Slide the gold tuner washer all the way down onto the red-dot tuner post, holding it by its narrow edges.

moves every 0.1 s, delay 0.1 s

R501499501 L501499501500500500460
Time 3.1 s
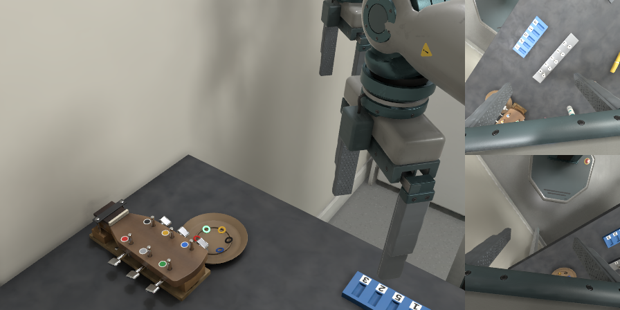C537 R549610450500600500519500402128e561468489 L539604355500600500519500402128e583547283

L497501506499497501460
L490504513498493503460
L480508523497489505460
L472513532496487506460
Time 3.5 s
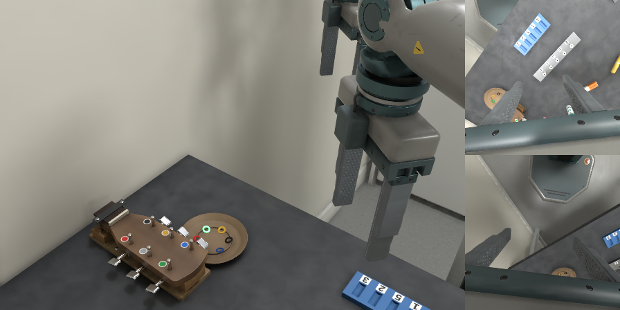C537 R549610450500600500519500402128e561468490 L537605357498600499524499403070e581546285

R500500502 L465517540496486506460
L462522545496486506465
L460524547496486506500
L460527547496487506500e449508547
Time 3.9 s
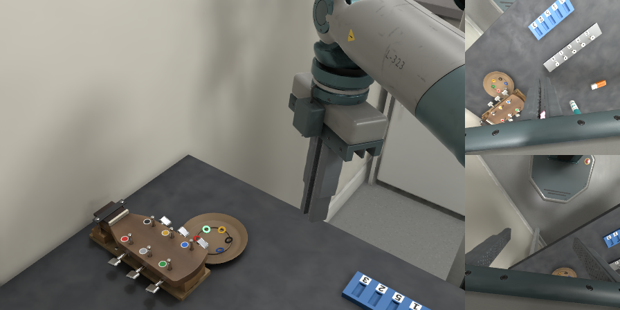C537 R549610450500600500519500402128e561468489 L524611370492599493540496408008e565546295

L461529546497487507500e453508550
L461531544497487507500e457513550
L462534543496486507500e460518550
L464537542496486507500e463521552
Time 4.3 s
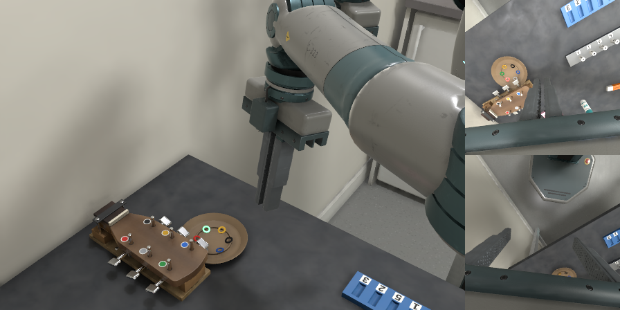C537 R549610450500600500519500402128e561468489 L511622386488598487554495416008e548549313

L465541540496486507500
L467544537497487507500
L472545531497487507500
L478544524497487507500
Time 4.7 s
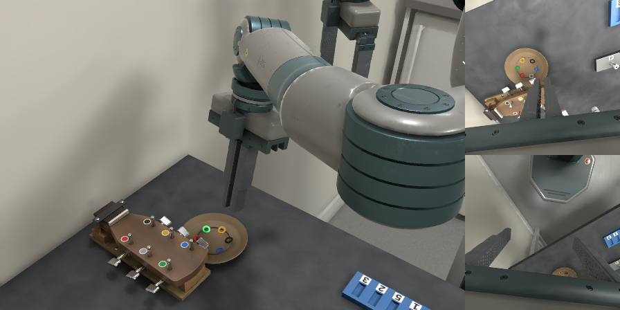C537 R549610450500600500519500402128e561468490 L498636400484596479568496427008e536557331

L485539516496487507500
L491533509496487507500
L495525504497488506500e494516520
L498518501498490505500
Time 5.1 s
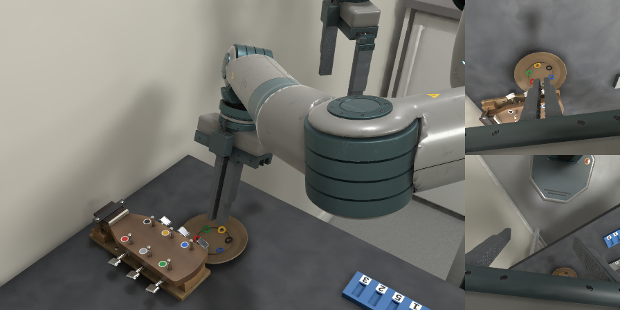C537 R549610451500600500519500402128e561468490 L493650405481594472579498439008e531567344

L499512500499494503500
L500507500499496502500
hold
hold
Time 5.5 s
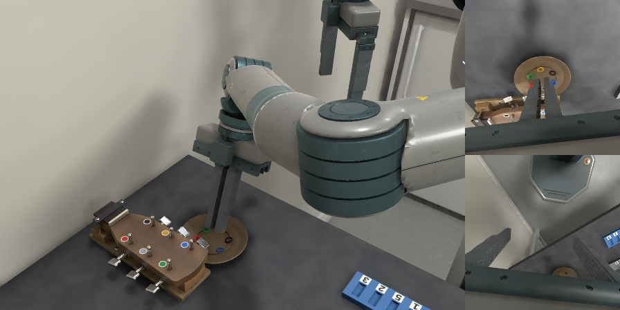C537 R549610450500600500519500402128e561468490 L492654405480593469584500445008e530570348

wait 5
L502499500
hold
L502498499
hold
hold
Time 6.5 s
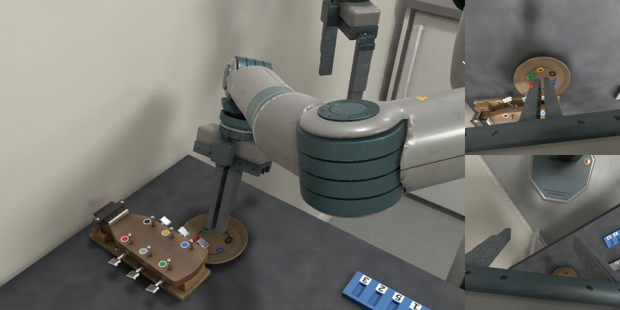C537 R549610450500600500519500402128e561468490 L492654405480593469584500446008e530570348

L501499500
hold
L501503501
L500508501
L500511501
L500510501
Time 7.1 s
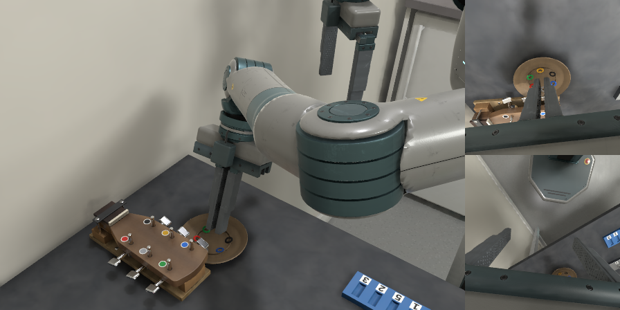C537 R549610450500600500519500402128e561468490 L492655405480593469584500446008e530571348

L501506501
L502503501
L502501501
L503500502
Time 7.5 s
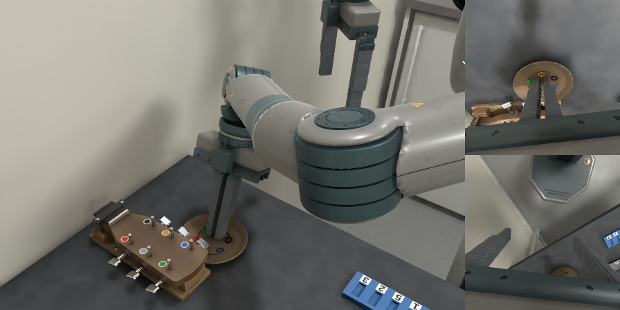C537 R549610450500600500519500402128e561468490 L492658406480593468584500446008e530573349

hold
L503499502
L503499503
hold
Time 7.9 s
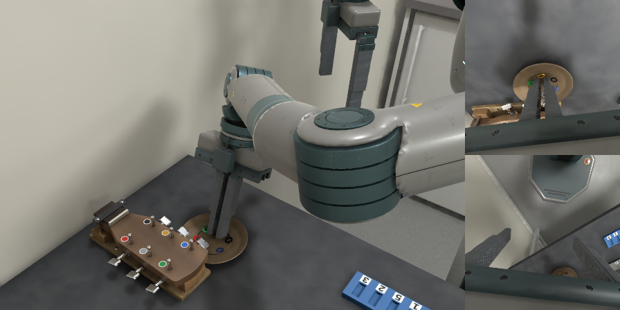C537 R549610450500600500519500402128e561468490 L493658406480593468584500446008e530573349

L502499502
hold
hold
hold
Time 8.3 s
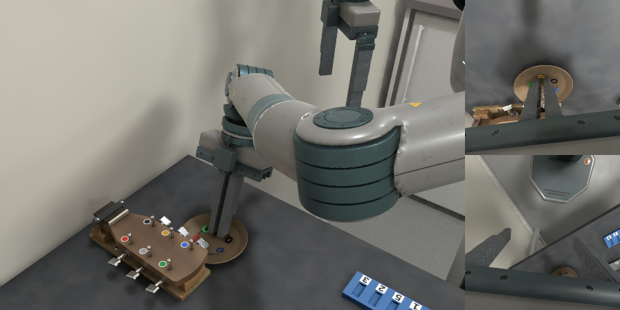C537 R549610450500600500519500402128e561468490 L493658407480593469584500446008e529573350

hold
hold
L500499499
L500499498
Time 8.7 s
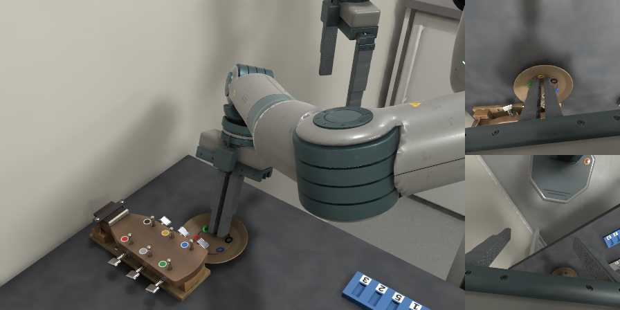C537 R549610450500600500519500402128e561468490 L493658407480593469584500446008e529573350

L500498498
L500496499
L500494499
L501493500
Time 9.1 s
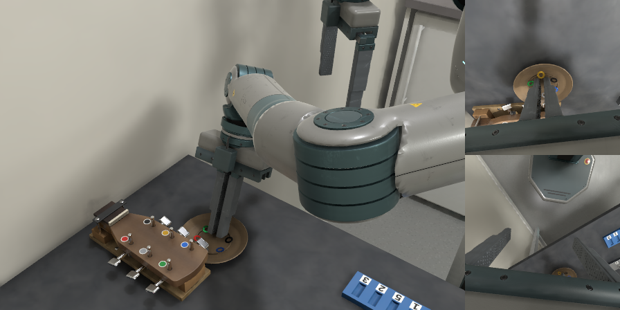C537 R549610450500600500519500402128e561468490 L493658406480593469584500446008e529573349

L501493501500505500500
L501494502500513500511
L501496503500519500500e502492491
L502498504500523500500e502490491
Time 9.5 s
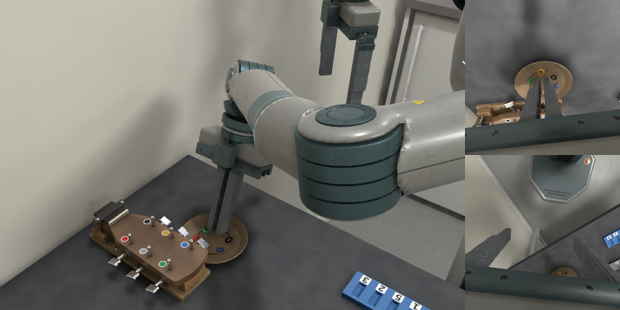C537 R549610451500600500519500402128e561468490 L493656407478593470581500441015e530572348

L501498504500524500500e503492489
L501498504500524500500e504495487
L501498504500523500500e504495487
L502499504500523500500
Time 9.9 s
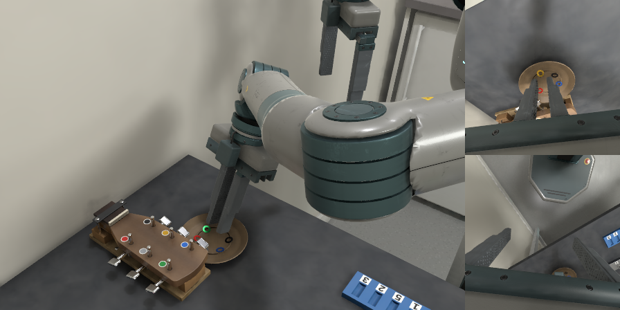C537 R549610451500600500519500402128e561468489 L493656408470593477561500421019e531569344

L502500504500523500500
L502500504500524500500
L502500504500519500500
hold
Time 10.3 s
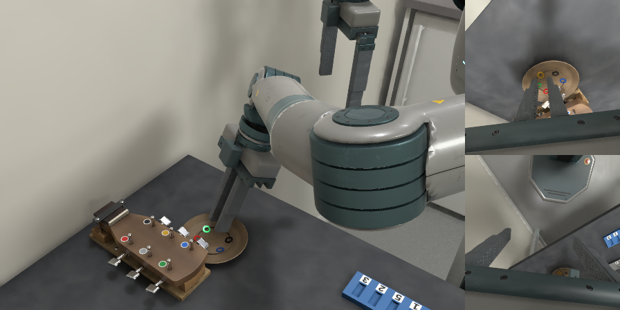C537 R549610450500600500519500402128e561468490 L493656409465593486537500407019e532567340

hold
hold
hold
L501498500
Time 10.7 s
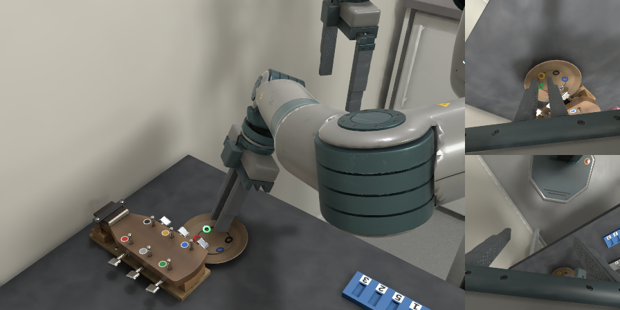C537 R549610450500600500519500402128e561468490 L493656410464593489528500404019e533567338

L501497500500499500490
L501497498500492500500
L500498497500485500500
L500500497500479500500e495504514
L500500496500477500500
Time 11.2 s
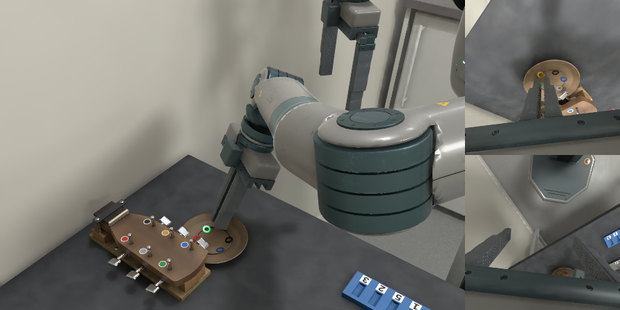C537 R549610450500600500519500402128e561468490 L493655409465593487535500406007e532567339

L500499496500477500500
L501499496500477500500
L501499496500477501500
L501500495500477501500
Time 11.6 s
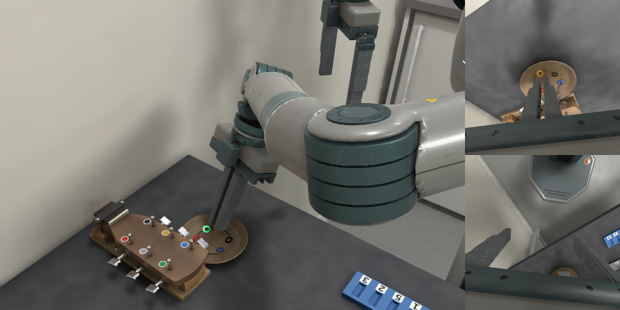C537 R549610450500600500519500402128e561468489 L493655408470593478559500419007e531569344

L501500496500477500500e497505511
L501500496500478500500
L501502498500484500500
L501505499
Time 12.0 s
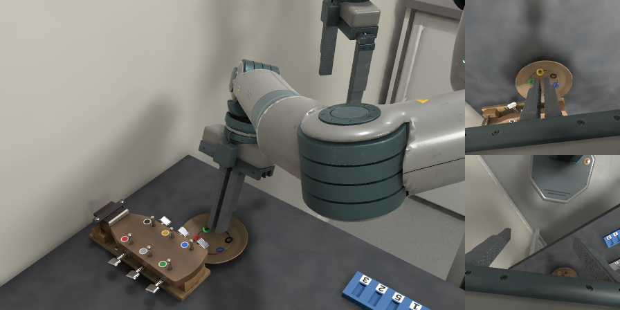C537 R549610450500600500519500402128e561468489 L493656407477593471579500439007e530571347

L502505501
L502503501
L502501502
L502500502
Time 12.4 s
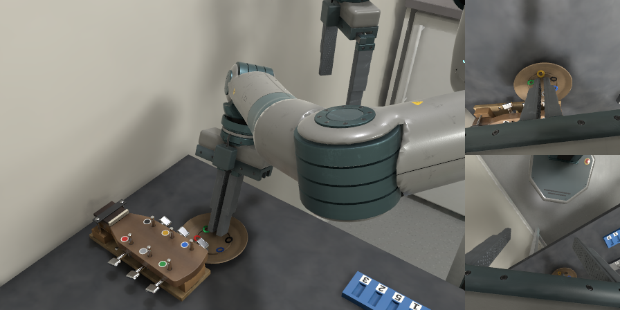C537 R549610450500600500519500402128e561468489 L493657407479593469583500445007e530572349

L503499503
L503499503
L503499503
hold
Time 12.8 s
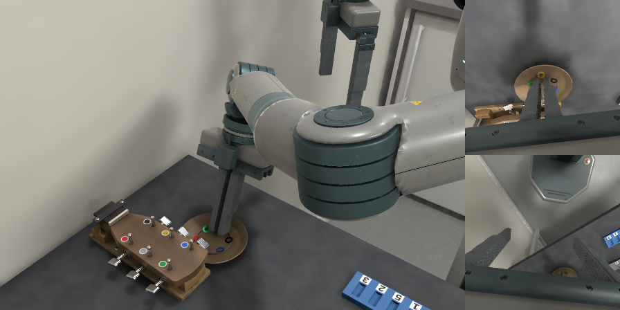C537 R549610450500600500519500402128e561468489 L494658408479593469583500445007e529573349

L501498500
L500498498
L500496498
L500494499499500501512
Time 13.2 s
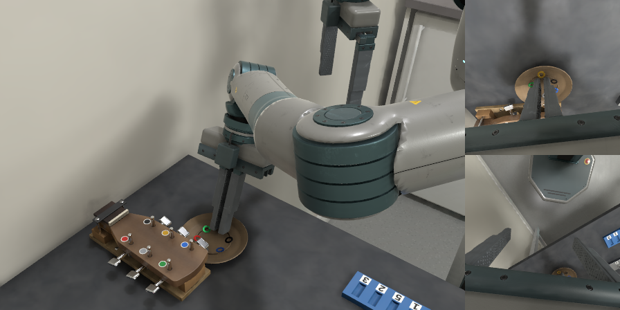C537 R549610450500600500519500402128e561468489 L494657408479593469583500445007e529573350

L501493501495500503500
L503495503490500506500
L504496504487500509500
L504497505486500510500
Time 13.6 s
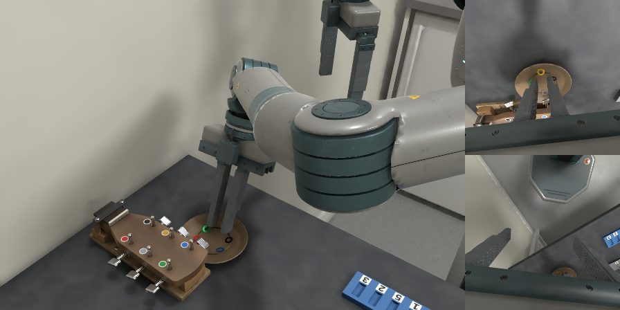C537 R549610450500600500519500402128e561468489 L494656408477591465583500445019e529572352

L504497505485500510500
L504497504486500509500e495500535
L503497503490500506500e497500525
Re498502502
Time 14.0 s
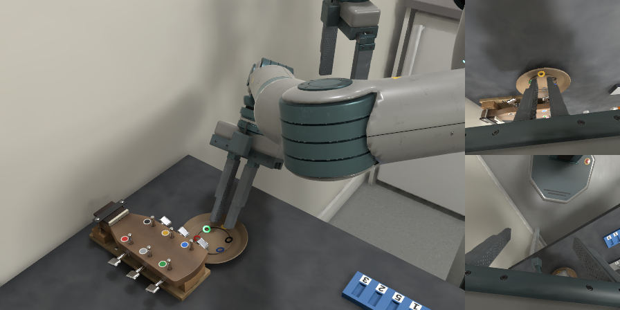C537 R549610451500600500519500402128e561468489 L495655409468581452583500445019e526572364

hold
hold
hold
L501502500504500498500
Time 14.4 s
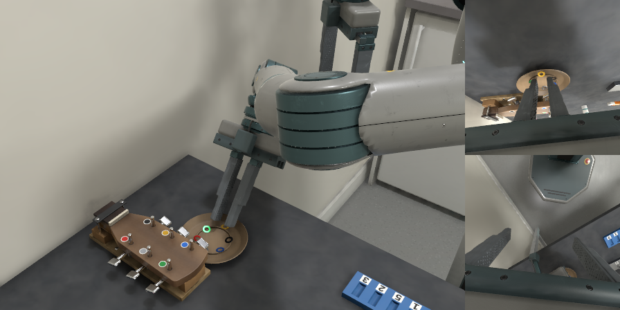C537 R549610451500600500519500402128e561468489 L495655410465577447583500445019e526572367

L501506500507500496500
L501507499507500496500
L501506499
L501504500
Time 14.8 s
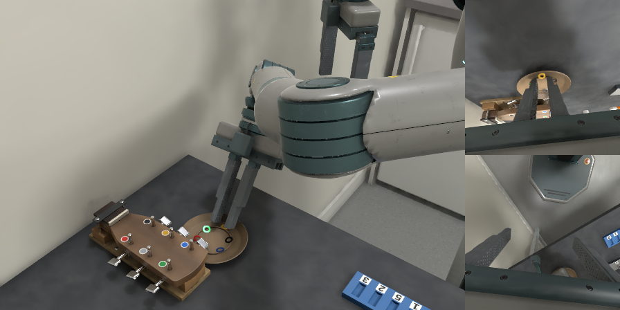C537 R549610451500600500519500402128e561468489 L495656410467580450583500445019e527573364

hold
L501501500
hold
L501499499500500500496
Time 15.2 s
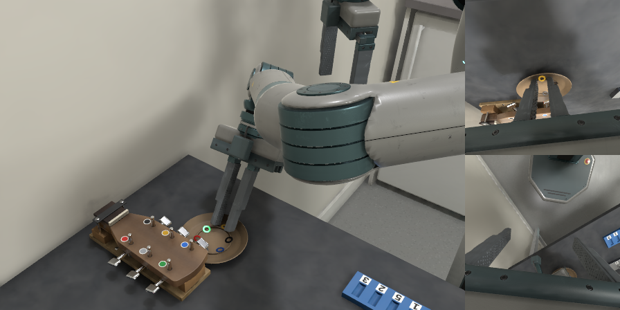C537 R549610451500600500519500402128e561468489 L495658410468582452583500445019e527573363

hold
L501499500500500500496
L501499500e500498500
Le500498500
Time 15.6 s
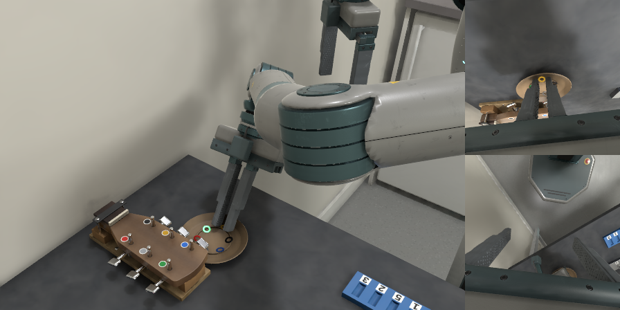C537 R549610451500600500519500402128e561468489 L495658410468582452583500445014e527574363

hold
L501499500500500500496
hold
hold
L501497500
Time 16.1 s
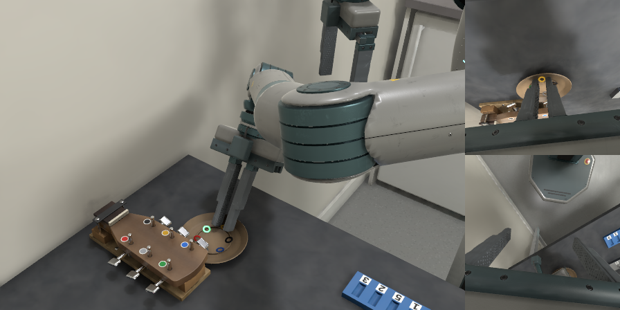C537 R549610451500600500519500402128e561468489 L495658410468582452583500445014e527573363

L501493500
L501487500502500499500
L500480499503500498500
L496470497504500497500
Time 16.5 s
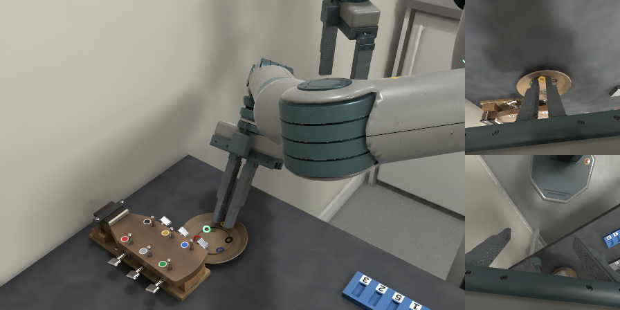C537 R549610451500600500519500402128e561467489 L495655410468582453583500445014e527572363

L490462494505500497500e501473483
L479457488505500497500
L469459483505500497500
L460466478505500496500
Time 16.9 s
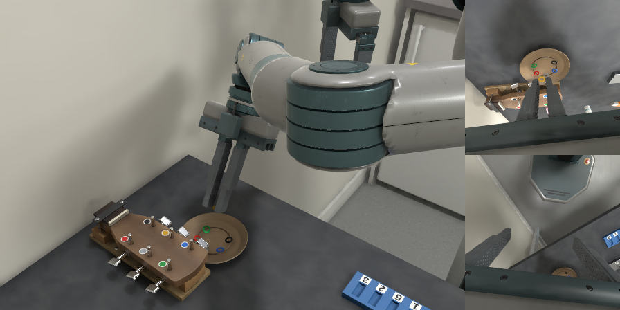C537 R549610450500600500519500402128e561468490 L490643407472586458583500445014e527564357

L454475474505500497500
L450485472505500497500e503495487
Re496500497 L450494472505500498500e502499492
L454502475504500498500
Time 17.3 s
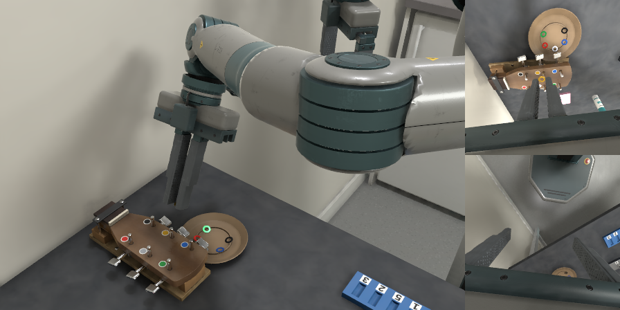C537 R549610450500600500519500402128e561468490 L474635399477590463583499445014e529558350

L461508478504500499500
L470511483504500498500
L478512488505500498500
L486511492
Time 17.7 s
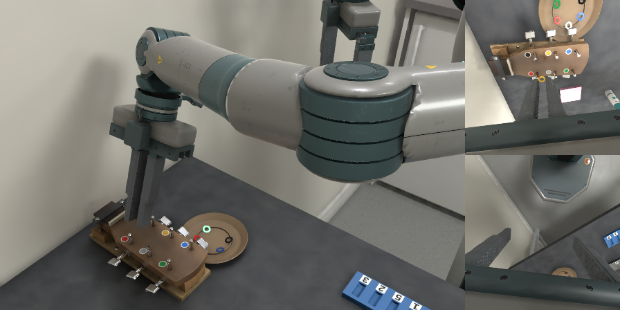C537 R549610450500600500519500402128e561468489 L460637392480592468584499445014e529560349

L492508495503501499500
L496505498
hold
L500501500
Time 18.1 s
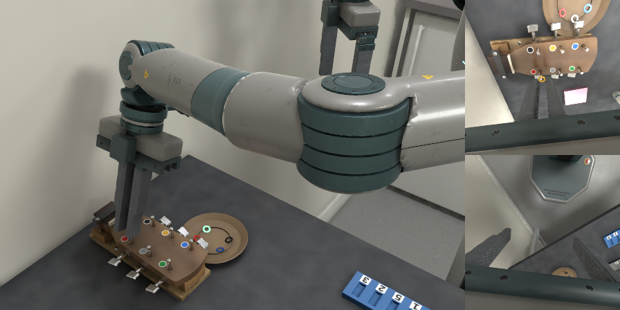C537 R549610450500600500519500402128e561468489 L457641390481594471583500445014e529563349

hold
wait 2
L501500500
L500502500
L500504500
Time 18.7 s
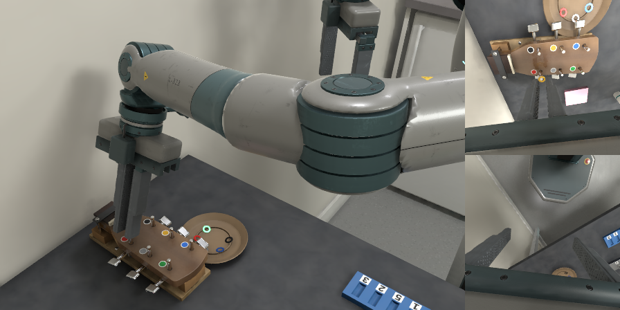C537 R549610450500600500519500402128e561468489 L457641390481594471583500444014e529564349

L500504500
L500503500
L501502500
L501503500
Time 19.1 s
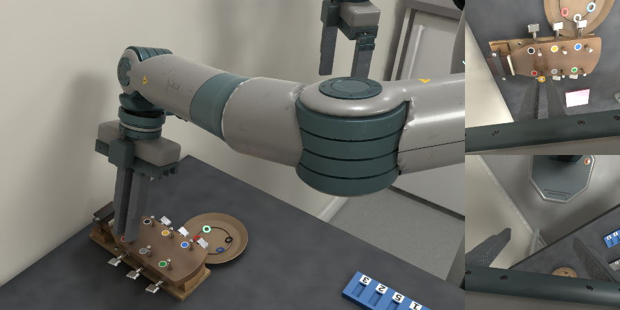C537 R549610450500600500519500402128e561468489 L456643390481594471583500445014e529565350

L501504500
L501505500
L501506500
L501506500
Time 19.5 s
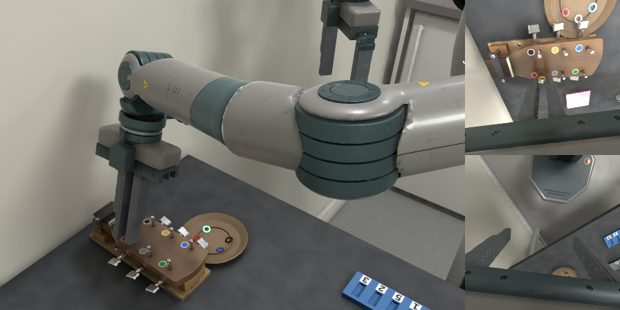C537 R549610450500600500519500402128e561468489 L456644390481594471583500445014e529566350

L501506500
L501506500
L501505500
hold
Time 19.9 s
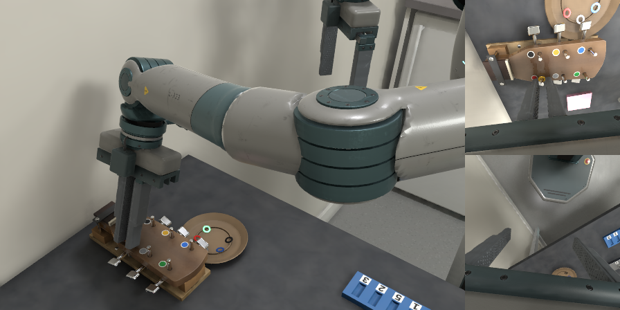C537 R549610450500600500519500402128e561468489 L456647390481594471583500445014e529568350

hold
hold
L502499500500500500510
hold
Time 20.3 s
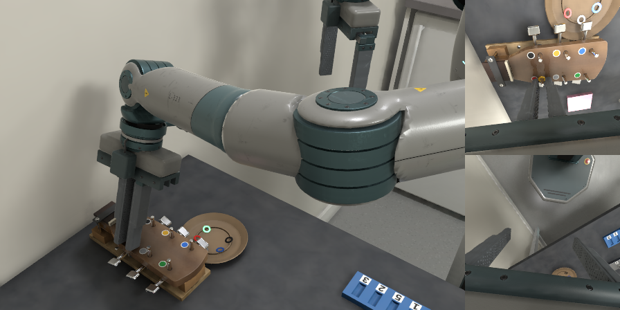C537 R549610450500600500519500402128e561468489 L456648390481594471583500444016e529568350

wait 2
L501498500
L501493500e500495501
L501487500e499490502
L501477501
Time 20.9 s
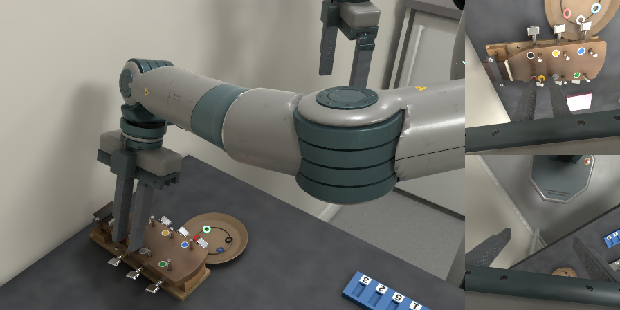C537 R549610450500600500519500402128e561468489 L456647390481594471583500444024e529568350

L503469502
L505463506
L507464509
L507470509
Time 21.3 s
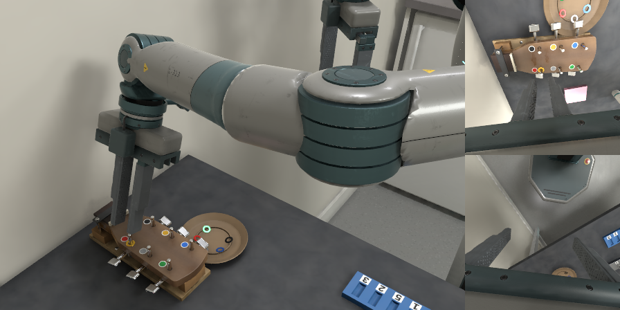C537 R549610450500600500519500402128e561468489 L457636391481594471583500444024e529562350

L507479508
L505488505
hold
hold
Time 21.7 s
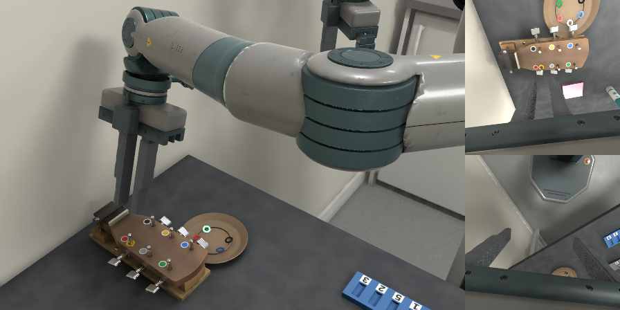C537 R549610451500600500519500402128e561468489 L459630394481594471583500444024e529557350

hold
hold
hold
hold
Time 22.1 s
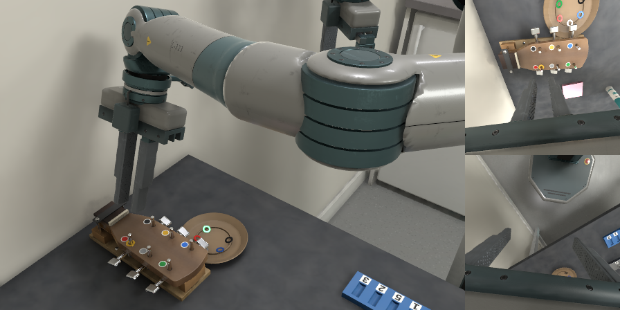C537 R549610450500600500519500402128e561468489 L459630394481594471583500444024e529557350

hold
hold
hold
hold
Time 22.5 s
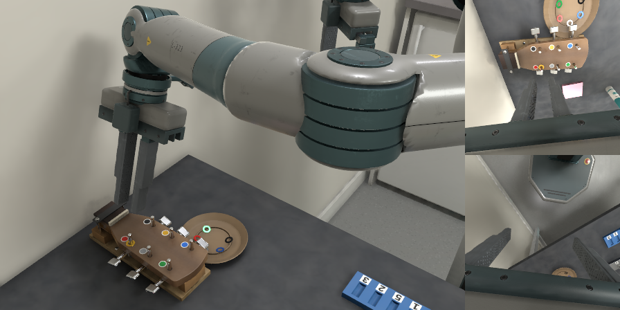C537 R549610450500600500519500402128e561468489 L459630394481594471583500444024e529557350

done
